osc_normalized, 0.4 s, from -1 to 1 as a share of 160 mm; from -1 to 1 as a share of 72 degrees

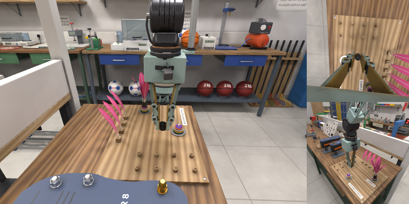R 902 -50 80, 1 0 -100, -8 -100 0, 23. Camera 1383 -77 411, -89 -1 -46, -2 100 0

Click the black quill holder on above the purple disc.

[-0.227, 0.313, -0.014, 0.002, 0.001, 0.041, 0.86]
